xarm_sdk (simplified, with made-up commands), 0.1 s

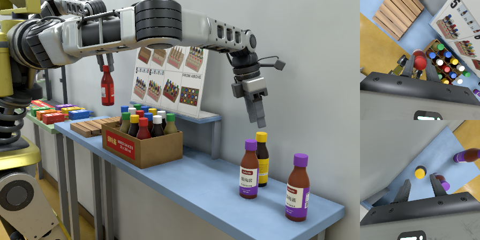R 493 -479 186, 22 -13 -97, -51 -86 0, 50. L 351 112 295, 22 13 -97, 49 -87 -1, 28. Base. Camera -213 -1031 390, 61 76 -23, 78 -62 0
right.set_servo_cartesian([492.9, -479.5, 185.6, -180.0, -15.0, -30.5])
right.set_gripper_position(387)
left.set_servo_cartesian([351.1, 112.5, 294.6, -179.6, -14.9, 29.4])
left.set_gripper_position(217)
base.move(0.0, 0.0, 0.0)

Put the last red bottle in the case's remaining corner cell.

right.set_servo_cartesian([493.5, -480.3, 185.8, -180.1, -15.2, -30.5])
left.set_servo_cartesian([340.0, 72.8, 305.6, -179.8, -14.9, 29.4])
left.set_gripper_position(0)
base.move(-0.1, 0.1, 0.0)
